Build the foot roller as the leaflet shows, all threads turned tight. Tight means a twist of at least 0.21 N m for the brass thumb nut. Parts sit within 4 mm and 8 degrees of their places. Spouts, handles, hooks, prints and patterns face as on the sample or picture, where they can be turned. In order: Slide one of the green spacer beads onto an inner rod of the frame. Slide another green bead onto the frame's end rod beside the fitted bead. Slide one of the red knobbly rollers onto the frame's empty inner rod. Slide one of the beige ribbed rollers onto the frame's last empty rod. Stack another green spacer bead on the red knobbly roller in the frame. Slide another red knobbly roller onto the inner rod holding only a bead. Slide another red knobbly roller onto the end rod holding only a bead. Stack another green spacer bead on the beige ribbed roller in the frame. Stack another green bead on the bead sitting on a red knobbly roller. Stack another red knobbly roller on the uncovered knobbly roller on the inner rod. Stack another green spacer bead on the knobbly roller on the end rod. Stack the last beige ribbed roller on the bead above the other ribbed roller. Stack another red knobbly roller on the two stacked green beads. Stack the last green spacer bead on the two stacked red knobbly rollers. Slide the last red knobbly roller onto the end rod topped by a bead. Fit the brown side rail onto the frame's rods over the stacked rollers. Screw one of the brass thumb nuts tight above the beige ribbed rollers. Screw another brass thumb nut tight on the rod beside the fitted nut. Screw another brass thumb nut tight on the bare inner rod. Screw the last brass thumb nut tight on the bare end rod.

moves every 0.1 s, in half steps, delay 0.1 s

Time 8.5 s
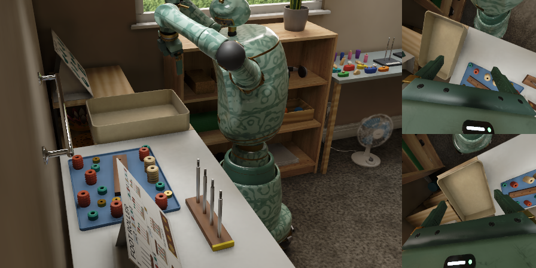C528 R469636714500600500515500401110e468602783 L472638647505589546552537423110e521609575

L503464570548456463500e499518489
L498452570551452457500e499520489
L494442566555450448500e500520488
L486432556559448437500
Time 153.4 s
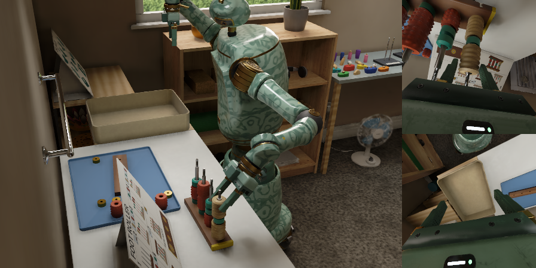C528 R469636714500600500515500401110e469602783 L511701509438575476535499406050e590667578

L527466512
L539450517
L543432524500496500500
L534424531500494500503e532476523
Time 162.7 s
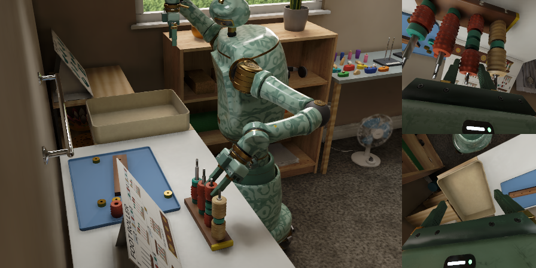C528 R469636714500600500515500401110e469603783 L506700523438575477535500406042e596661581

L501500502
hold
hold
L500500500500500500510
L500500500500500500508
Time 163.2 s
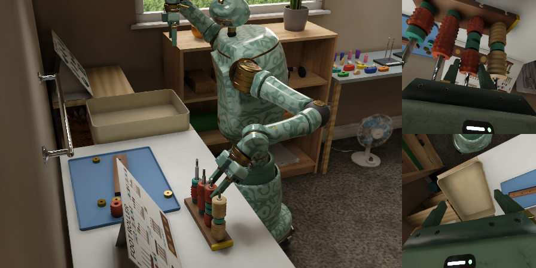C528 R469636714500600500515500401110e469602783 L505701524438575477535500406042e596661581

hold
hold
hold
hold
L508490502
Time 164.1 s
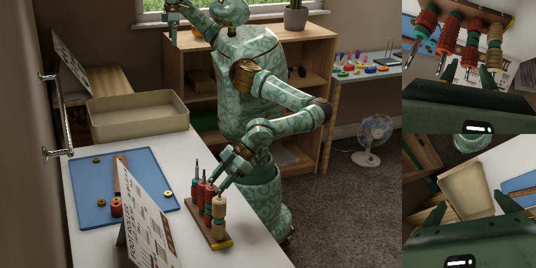C528 R469636714500600500515500401110e469602783 L510694525438575475537500407050e600658584

L446462473506478506500e462480462
L417480467506476506500e443480447
L405496474503474505500e433484446
L401502492502476503500e430484450
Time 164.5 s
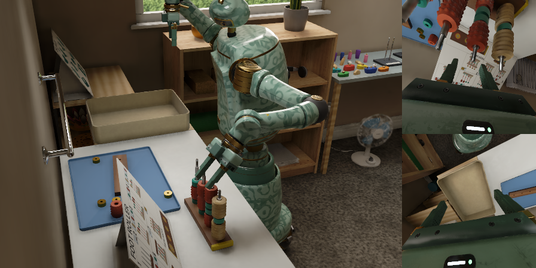C528 R469637714500600500515500401110e469603783 L497689520440574469551505414050e593654577

L402504510501476502500e431484456
L407504530498478501500e430486462
L412506548497482499500e428490467
L422506561498484497500e426492471
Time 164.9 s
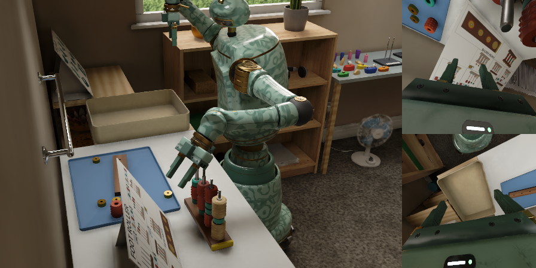C528 R469636714500600500515500401110e469602783 L476690523445573459564505424050e577651567

L428510568498484497500e423496474
L434518570498486497500
L437532568497488495500
L445552561497488495500
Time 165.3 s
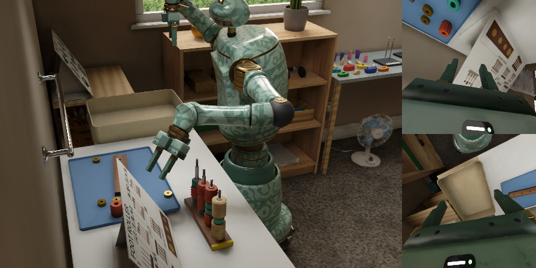C528 R469636714500600500515500401110e469603783 L461694537453574452573502431050e561650562

L453570552498490497500
L467584539499494498500
L478590526499496498500
L487586517
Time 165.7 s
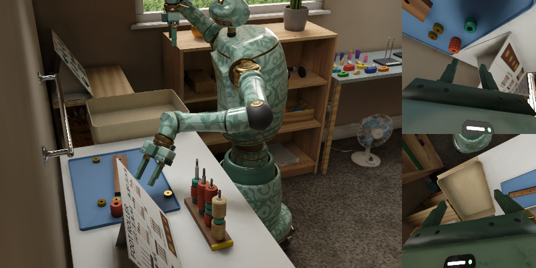C528 R469636714500600500515500401110e469603783 L451710547458574448577498436050e544652560

L494572510502498499500
L500550504
L501530502
L501514502
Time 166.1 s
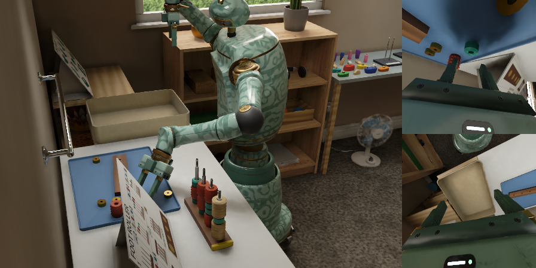C528 R469636714500600500515500401110e469603783 L450724549459575447578498437050e537656560

hold
hold
hold
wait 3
L500508500
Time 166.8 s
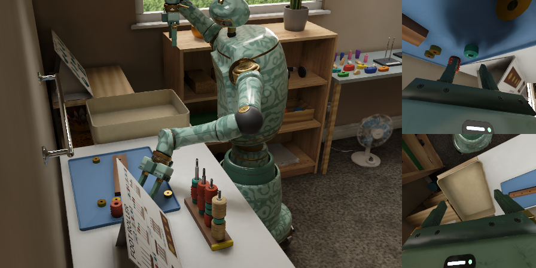C528 R469636714500600500515500401110e469603783 L450725549459575448578498437050e537656560

L500520500499500503500
L500530500e489502501
L502534499
L500526500
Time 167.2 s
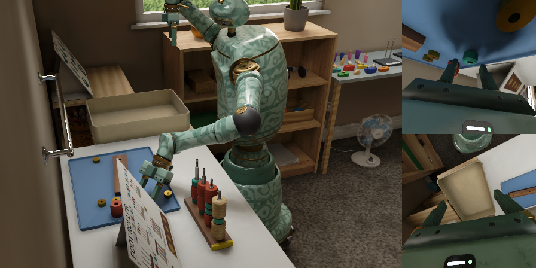C528 R469636714500600500515500401110e469603783 L450730549458574447578499437050e535657560

L501518502
hold
hold
L502498499500502500460
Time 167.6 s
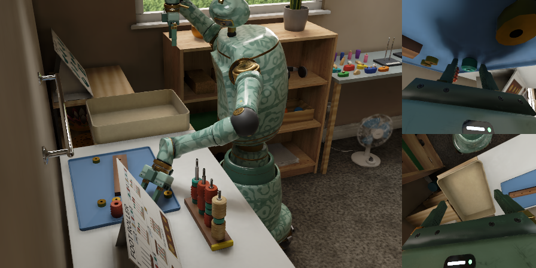C528 R469636714500600500515500401110e469602783 L450733549458574447578499437050e534658561

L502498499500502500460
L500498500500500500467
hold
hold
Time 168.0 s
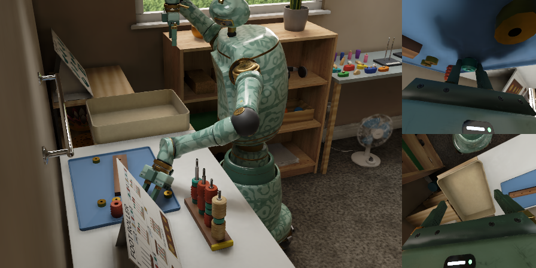C528 R469636714500600500515500401110e469602783 L450733549458574448577499436032e534658561

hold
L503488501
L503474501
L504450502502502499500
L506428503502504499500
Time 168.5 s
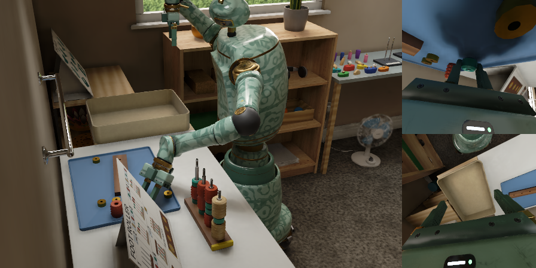C528 R469636714500600500515500401110e469602783 L450731549458574448577499437032e535657561

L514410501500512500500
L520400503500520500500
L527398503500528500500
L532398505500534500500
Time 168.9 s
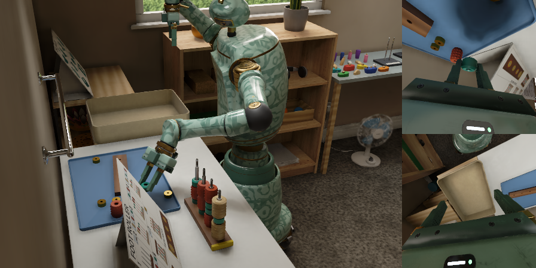C528 R469636714500600500515500401110e469602783 L453712550454575452571499430033e546652560

L537400504500536500500
L540402505500536500500e575500515
L548410500500534500500
L561426493500530500500
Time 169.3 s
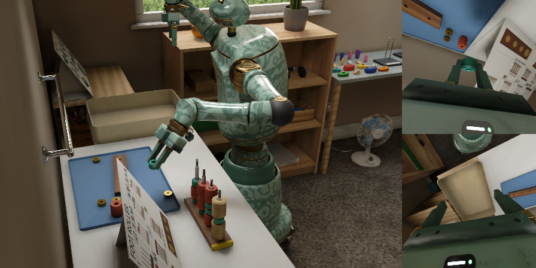C528 R469636714500600500515500401110e469603783 L462688551442575467548499412032e567650563

L580454480500522500500
L594480467500512500500
L600498462e585516548
L597508461e573524548
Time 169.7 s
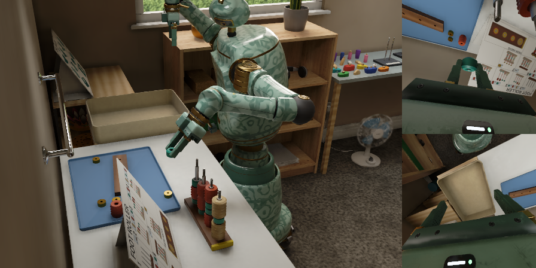C528 R469636714500600500515500401110e469603783 L480680546438575475536499407032e586652572

L588510464e563522547
L576510471e548514540
L553508479
L532502487
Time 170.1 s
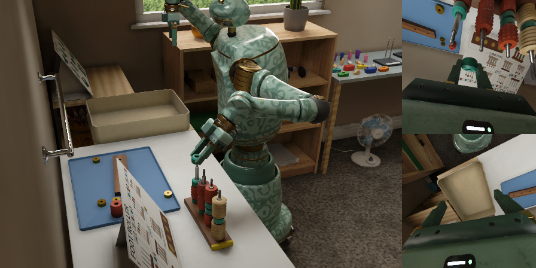C528 R469636714500600500515500401110e469603783 L496682540438575476536499407032e595655580

L515500494
hold
hold
hold
hold
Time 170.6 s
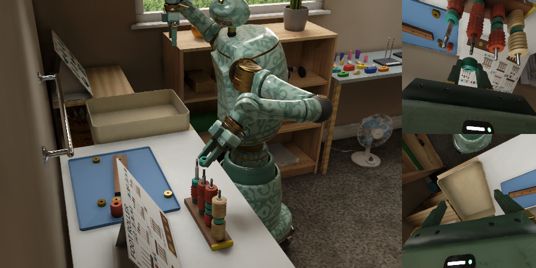C528 R469636714500600500515500401110e469602783 L500682538438575476536499407032e598656582

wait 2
L500510500
L500524500
L500540500
L500550500e500524504
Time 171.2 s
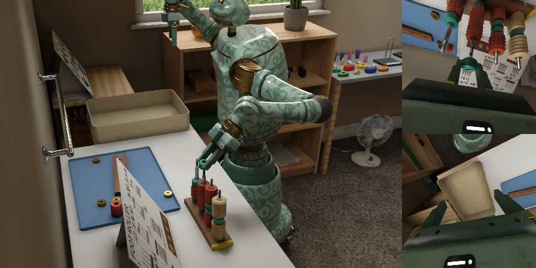C528 R469636714500600500515500401110e469602783 L500686538438575476536499407032e598656582

L501552502
L503550501
L503536501
L502522499
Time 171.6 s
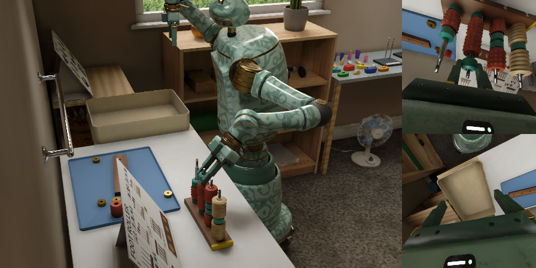C528 R469636714500600500515500401110e469603783 L500698538438575476536499407032e598661583

L500510500
hold
hold
hold
L501498502500502500510
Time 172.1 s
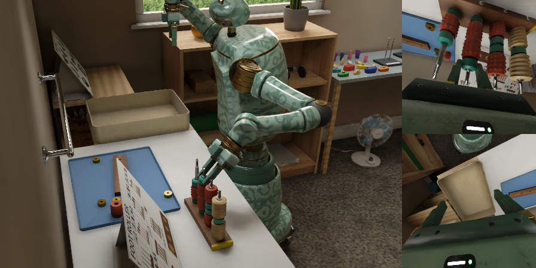C528 R469636714500600500515500401110e469603783 L500699538438575476536499407032e598661583

L501498502500502500508
hold
hold
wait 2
L507490501
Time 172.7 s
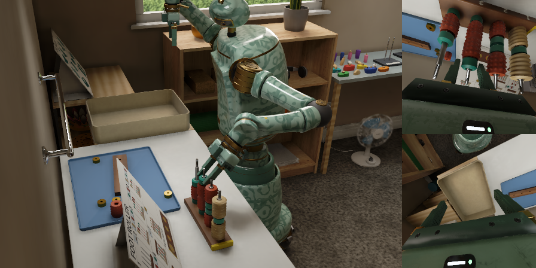C528 R469636714500600500515500401110e469603783 L500699538438575476535499406040e598661583

L515476503e510500510
L525454507500498500500e515494514
L524436510500494500512e517480513
L500430516500486500500e503464498
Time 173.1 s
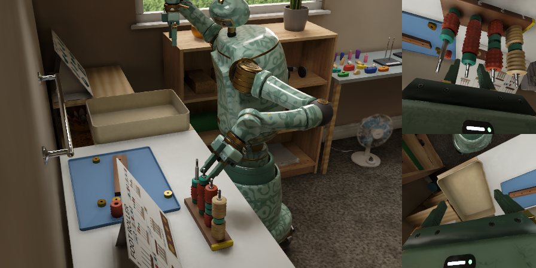C528 R469636714500600500515500401110e469602783 L504692539439575475536499407040e601659586

L465434520500476500509e481454474
L427458516500472500500e446456445
L404484509500470500500e418464429
L394500503501470502500e400474426
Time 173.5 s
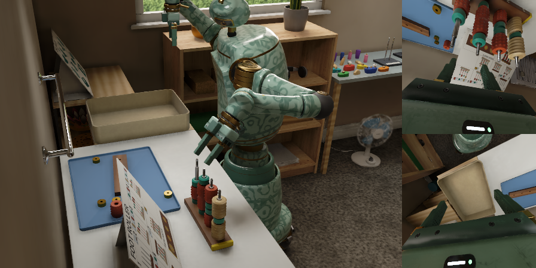C528 R469636714500600500515500401110e469602783 L496681542443575466550499413057e596652580

L392506497499472503500e388486432
L394508496498474501500e381494441
L396510495500474500500e374502452
L395510493500474500500
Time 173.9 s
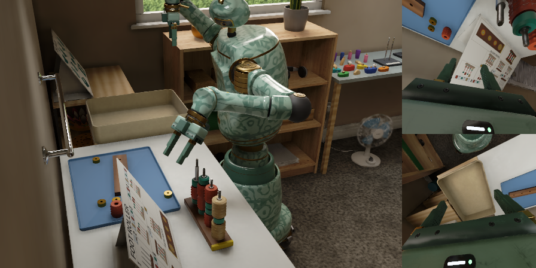C528 R469636714500600500515500401110e469602783 L470682541452575454568499427057e565648563

L395516493498474501500
L398524494498476501500
L403534495500476500500
L412550495500478500500
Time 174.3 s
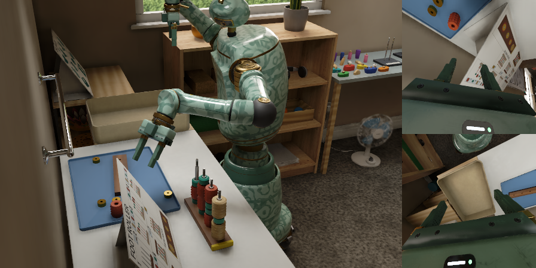C528 R469636714500600500515500401110e469602783 L448687540462574445581498441057e537651560

L421568494498482501500
L437584494499486503500
L456592495498488501500
L475592496e461526515
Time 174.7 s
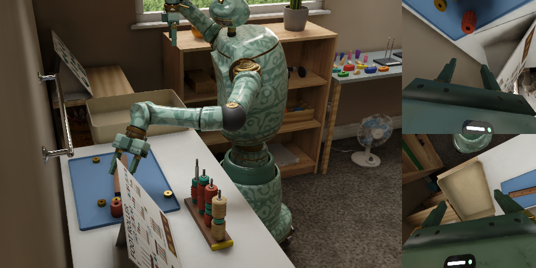C528 R469636714500600500515500401110e469602783 L433700539468574441587499451057e522655563

L487582498500498500500e476520511
L496558498
L502536499
L503516501
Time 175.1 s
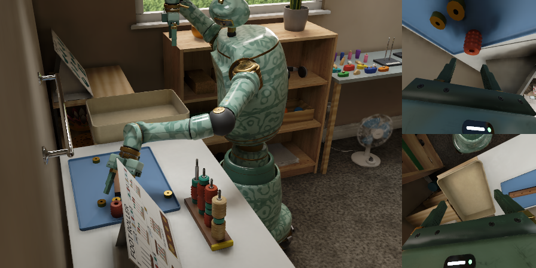C528 R469636714500600500515500401110e469602783 L428718539470574440589499454057e515661566

hold
L502498499
hold
hold
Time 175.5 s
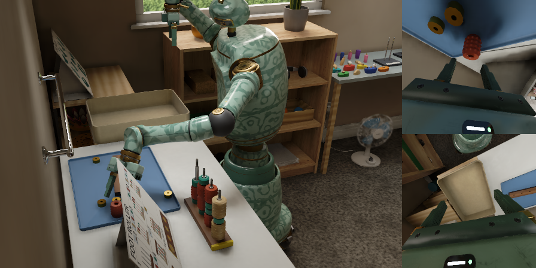C528 R469636714500600500515500401110e469602783 L429719539470574440589499454057e515661566

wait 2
L500504500500498500500
L500514500
L500526500
L501534502
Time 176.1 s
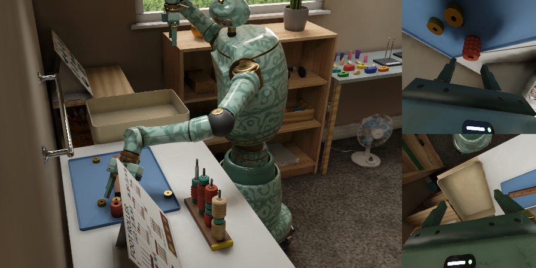C528 R469636714500600500515500401110e469602783 L429722539471574440589499455057e514662567

L501534502
L502526499
L503518501
L501510502
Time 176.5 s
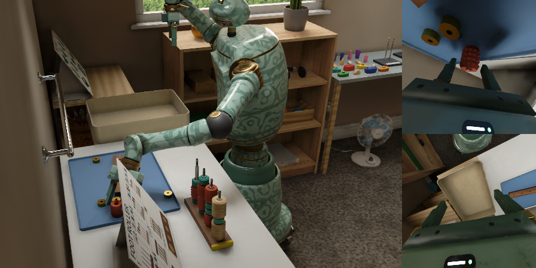C528 R469636714500600500515500401110e469602783 L429729539471574440589499455057e513665568

hold
hold
L500498500500500500460
L500498500500500500460
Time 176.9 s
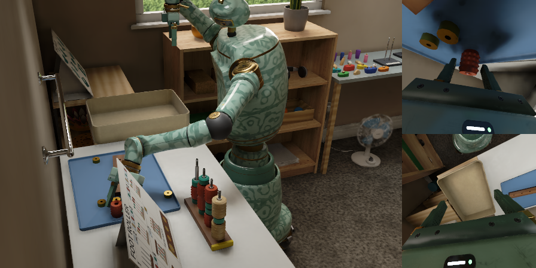C528 R469636714500600500515500401110e469602783 L429729539471574440589499455057e513665568

L500498500500500500460
L501498502500500500490
L501498502500500500490
L502498499501500502490
hold
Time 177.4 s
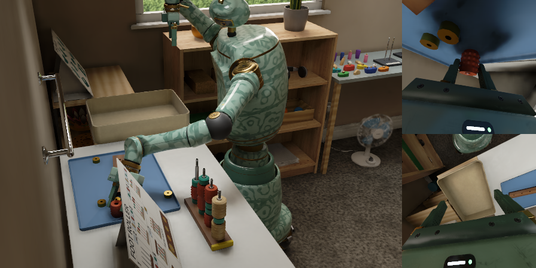C528 R469636714500600500515500401110e469602783 L429729539471574440589499455042e513665568

hold
hold
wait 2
L501488502499502498500
L502474503
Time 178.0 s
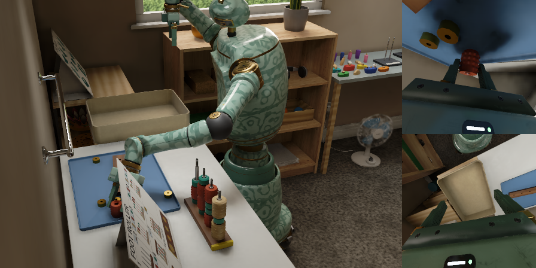C528 R469636714500600500515500401110e469602783 L429729539470574440589499455042e513665568

L502450503
L505426502
L518412508500506500500
L534406515500512500500
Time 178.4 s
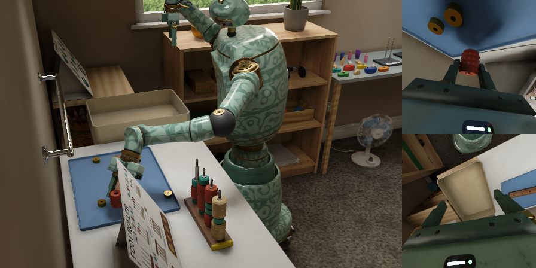C528 R469636714500600500515500401110e469602783 L430714540469574441588499452042e518660565

L553416525500518500500
L572430533499524498500
L582444539499528498500
L586452543500530500500
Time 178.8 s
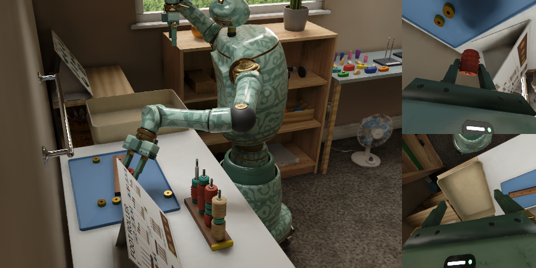C528 R469636714500600500515500401110e469603783 L442700545461574445580498440042e531655561

L589454544500532500500
L589456544502532499500
L589454544502532499500e615480520
L589454544502532499500e618490530
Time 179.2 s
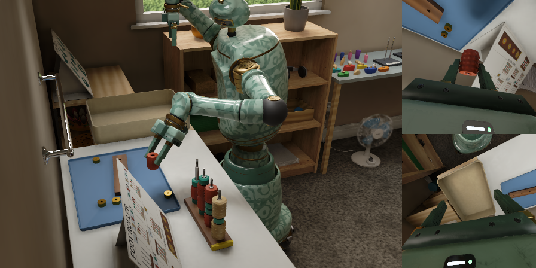C528 R469636714500600500515500401110e469603783 L463688556448574457562498421042e562647562

L587456545502530499500e614494539
L587458540502530499500e611494550
L590462520500530500500e612504563
L588468494500526500500e601510569
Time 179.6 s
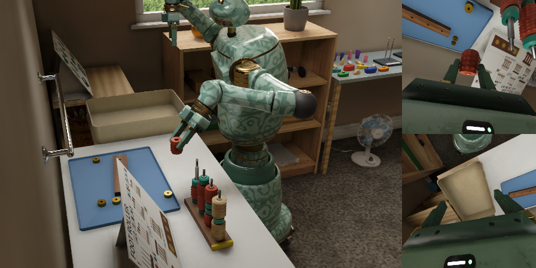C528 R469636714500600500515500401110e469603783 L480680563441574469545498411042e580646569

L572482464502516499500e573514555
L549494445502508499500e539518533
L529502449
L515502466
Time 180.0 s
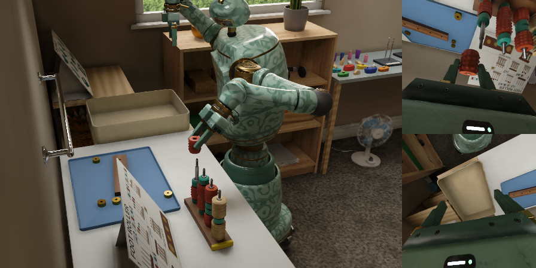C528 R469636714500600500515500401110e469603783 L493677555438575476535499406042e597649580

L507500484
hold
hold
hold
hold
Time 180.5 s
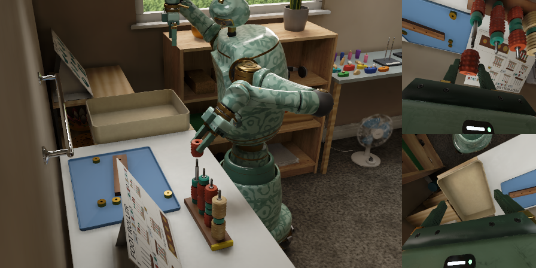C528 R469636714500600500515500401110e469602783 L495678552438575476535499406042e598650581

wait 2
L500510500
L500522500
L500536500
L500548500e502520503
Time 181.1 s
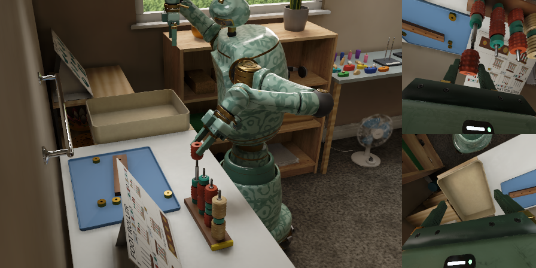C528 R469636714500600500515500401110e469602783 L494681552438575476535499406042e598650581

L502556499
L502560499
L501558502
L501552502e502522503
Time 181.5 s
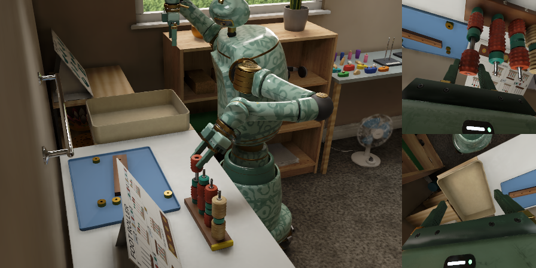C528 R469636714500600500515500401110e469602783 L494695552438575476535499406042e598655582

L501538502
L500522500
L502510499
hold
